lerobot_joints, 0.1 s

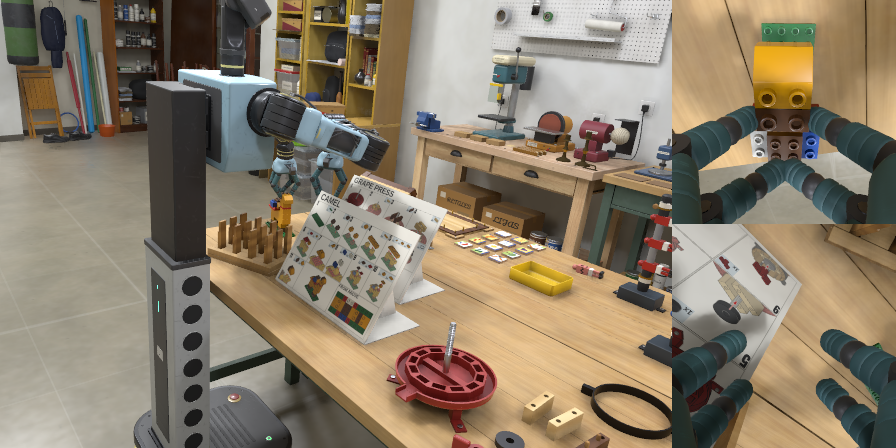R joints 69 9 -81 89 69 -95 -57, 423 40 1001, 0 0 -100, -70 71 0, 45, tips 19 -31 131, 19 31 131, -19 30 130, -19 -30 131. L joints 62 66 -85 118 63 -79 42, 402 280 935, 6 10 -99, -98 21 -4, 24, tips 19 20 129, 19 -21 130, -19 -4 126, -19 6 126. Torso joints 808. Base. Camera -639 -1374 1501, 58 74 -33, 80 -59 7
{"right_j1.pos": 69.3, "right_j2.pos": 9.2, "right_j3.pos": -80.5, "right_j4.pos": 89.0, "right_j5.pos": 69.4, "right_j6.pos": -95.0, "right_j7.pos": -57.4, "right_grip.pos": 41, "right_thumb_x.pos": 18.7, "right_thumb_y.pos": -30.9, "right_thumb_z.pos": 130.8, "right_index_x.pos": 18.6, "right_index_y.pos": 30.6, "right_index_z.pos": 130.9, "right_middle_x.pos": -18.6, "right_middle_y.pos": 29.9, "right_middle_z.pos": 130.4, "right_ring_x.pos": -18.6, "right_ring_y.pos": -29.8, "right_ring_z.pos": 130.7, "left_j1.pos": 61.7, "left_j2.pos": 66.4, "left_j3.pos": -85.3, "left_j4.pos": 117.6, "left_j5.pos": 63.4, "left_j6.pos": -79.2, "left_j7.pos": 42.5, "left_grip.pos": 22, "left_thumb_x.pos": 18.7, "left_thumb_y.pos": 19.5, "left_thumb_z.pos": 129.5, "left_index_x.pos": 18.6, "left_index_y.pos": -21.1, "left_index_z.pos": 130.2, "left_middle_x.pos": -18.6, "left_middle_y.pos": -4.1, "left_middle_z.pos": 125.8, "left_ring_x.pos": -18.6, "left_ring_y.pos": 5.7, "left_ring_z.pos": 126.4, "t1.pos": 808.4, "forward.pos": 0.0, "left.pos": 0.0, "turn_left.pos": 0.0}

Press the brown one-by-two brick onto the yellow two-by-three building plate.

{"right_j1.pos": 69.4, "right_j2.pos": 9.1, "right_j3.pos": -80.5, "right_j4.pos": 88.7, "right_j5.pos": 69.5, "right_j6.pos": -95.0, "right_j7.pos": -57.5, "right_grip.pos": 40, "right_thumb_x.pos": 18.7, "right_thumb_y.pos": -30.8, "right_thumb_z.pos": 130.9, "right_index_x.pos": 18.6, "right_index_y.pos": 30.2, "right_index_z.pos": 130.9, "right_middle_x.pos": -18.6, "right_middle_y.pos": 30.1, "right_middle_z.pos": 130.3, "right_ring_x.pos": -18.6, "right_ring_y.pos": -30.1, "right_ring_z.pos": 130.8, "left_j1.pos": 61.7, "left_j2.pos": 66.2, "left_j3.pos": -85.4, "left_j4.pos": 117.4, "left_j5.pos": 63.3, "left_j6.pos": -79.5, "left_j7.pos": 42.5, "left_grip.pos": 9, "left_thumb_x.pos": 18.7, "left_thumb_y.pos": 12.6, "left_thumb_z.pos": 127.5, "left_index_x.pos": 18.6, "left_index_y.pos": -9.0, "left_index_z.pos": 126.2, "left_middle_x.pos": -18.6, "left_middle_y.pos": 2.9, "left_middle_z.pos": 121.8, "left_ring_x.pos": -18.6, "left_ring_y.pos": -1.3, "left_ring_z.pos": 122.4, "t1.pos": 807.9, "forward.pos": 0.0, "left.pos": 0.0, "turn_left.pos": 0.0}
